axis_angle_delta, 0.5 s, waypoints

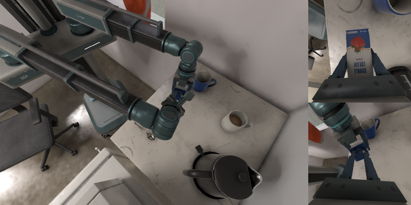R 658 356 1041, -46 61 -65, 88 21 -43, 26. L 625 397 963, 11 -18 -98, 80 60 -2, 56. Camera 858 145 1585, -39 18 -90, 53 84 -6

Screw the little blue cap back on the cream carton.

right position: 0.0 -0.1 -0.1; rotation: -0.46 0.60 -0.65 0.8; gripper: 4.8
left position: 0.0 0.0 0.0; rotation: 0.56 -0.65 0.51 1.3; gripper: 5.2
